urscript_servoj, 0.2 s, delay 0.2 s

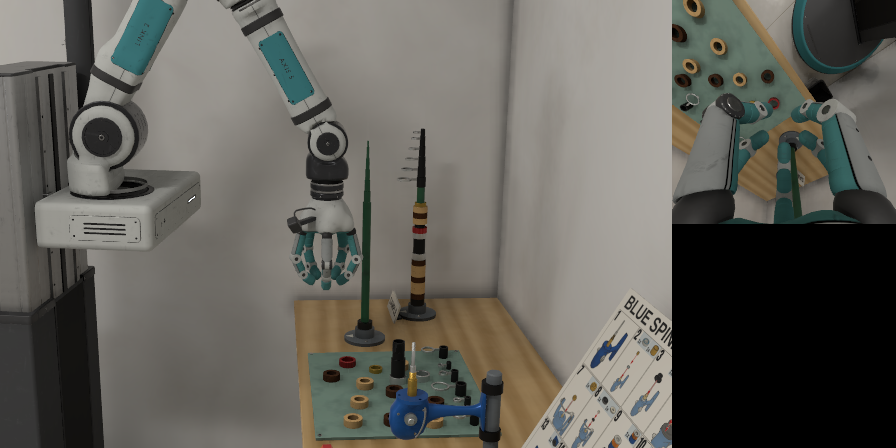R joints -8 19 132 0 29 -90, 436 55 181, -1 0 -100, -15 99 0, 44, tips 0 -35 146, 26 -9 145, 16 22 145, -16 22 145, -26 -9 145. Torso joints 744. Camera 629 -1504 681, -11 96 -25, 99 11 1
servoj([-0.1423, 0.3262, 2.3076, 0.0044, 0.5135, -1.5793])
rq_move(184)
set_thumb([0.000, -0.035, 0.146])
set_index([0.026, -0.009, 0.145])
set_middle([0.016, 0.022, 0.145])
set_ring([-0.016, 0.022, 0.145])
set_little([-0.026, -0.009, 0.145])
set_torso([0.744])

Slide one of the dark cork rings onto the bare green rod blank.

servoj([-0.0496, 0.4839, 2.2658, 0.0109, 0.3962, -1.7188])
rq_move(192)
set_thumb([0.000, -0.032, 0.146])
set_index([0.030, -0.010, 0.146])
set_middle([0.019, 0.026, 0.146])
set_ring([-0.019, 0.026, 0.146])
set_little([-0.030, -0.009, 0.146])
